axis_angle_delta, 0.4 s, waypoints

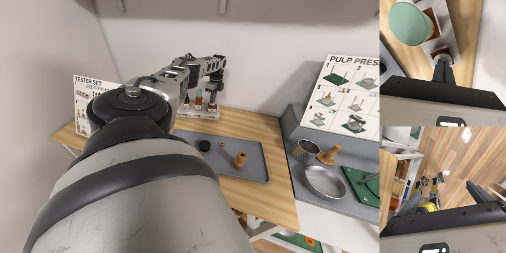R 292 -278 362, 0 0 -100, 0 -100 0, 110. L 442 638 102, -1 0 -100, 89 46 -1, 4. Base. Head 68 43. Camera 71 77 516, 27 67 -69, 93 -38 0

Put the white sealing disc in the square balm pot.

right position: 0.0 0.0 0.0
left position: 0.1 0.0 -1.1; gripper: 0.0
base: 0.0 0.0 0.0
head: -0.1 0.0
